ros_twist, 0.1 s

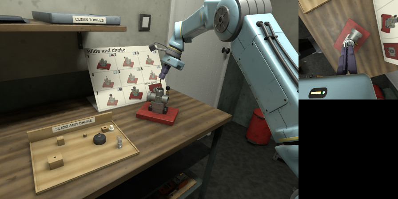R 659 -172 191, 11 41 -91, 97 -24 1, 2. Base. Camera 126 350 420, 69 -59 -42, -63 -77 6

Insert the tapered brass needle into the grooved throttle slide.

twist: {linear: {x: 0.000, y: 0.000, z: -0.019}, angular: {x: 0.00, y: 0.00, z: 0.00}}
gripper: {position: 0.003}
cmd_vel: {linear: {x: 0.000, y: 0.000}, angular: {z: 0.00}}
